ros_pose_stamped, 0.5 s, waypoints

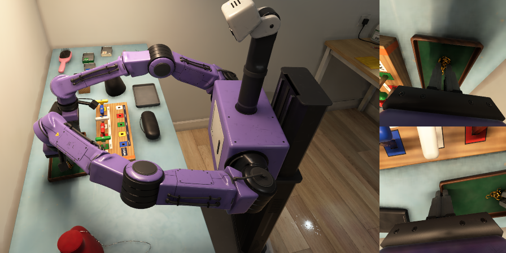R 643 -137 22, 0 0 -100, -24 97 0, 4. L 635 8 27, 8 -29 -95, 98 17 3, 12. Base. Camera 296 670 768, -8 -75 -66, -100 6 6
right_pose: {position: {x: 0.6432, y: -0.1373, z: 0.0225}, orientation: {x: -0.122, y: 0.993, z: 0.000, w: 0.002}}
right_gripper: {position: 0.0043}
left_pose: {position: {x: 0.6354, y: 0.0078, z: 0.0274}, orientation: {x: 0.638, y: 0.755, z: -0.084, w: 0.124}}
left_gripper: {position: 0.0120}
base: {forward: 0.0000, left: 0.0000, turn_left: 0.000}

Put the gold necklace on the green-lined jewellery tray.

right_pose: {position: {x: 0.6434, y: -0.1372, z: 0.0204}, orientation: {x: -0.122, y: 0.992, z: 0.001, w: 0.001}}
right_gripper: {position: 0.0223}
left_pose: {position: {x: 0.6364, y: 0.0081, z: 0.0322}, orientation: {x: 0.638, y: 0.756, z: -0.084, w: 0.124}}
left_gripper: {position: 0.0216}
base: {forward: 0.0001, left: 0.0000, turn_left: 0.000}
